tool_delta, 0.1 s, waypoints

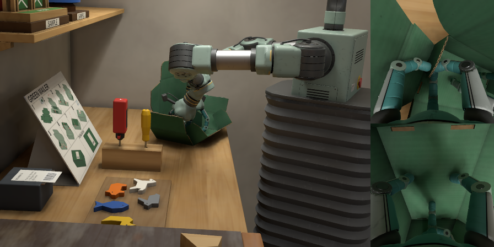R 49 561 1906, -1 100 -1, 52 0 -86, 82, tips 0 -50 146, 42 23 145, -42 24 146. L -32 536 1796, -45 85 28, -35 -46 82, 1, tips 0 9 130, 9 -5 132, -6 0 130. Base. Camera 1438, 1 27 96, 100 -5 0

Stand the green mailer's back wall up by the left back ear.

R503501482500500500510t500495500i504503502m497502500 L497495506502499500509t500485487i475513474m519508480 B500500500
